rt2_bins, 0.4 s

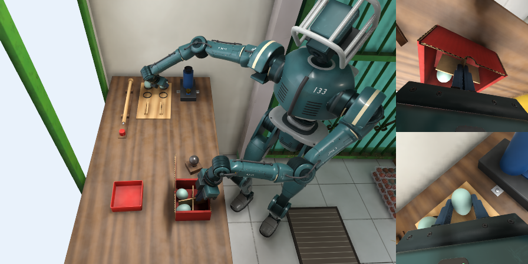R 187 -739 853, -62 -19 -76, -29 96 0, 43. L 581 -82 879, 28 -19 -94, 54 84 0, 2. Base. Camera 1012 258 1878, -51 -43 -74, -69 72 5

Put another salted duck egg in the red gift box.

0 132 134 153 128 125 127 160 126 123 128 128 128 130 255 128 128 128
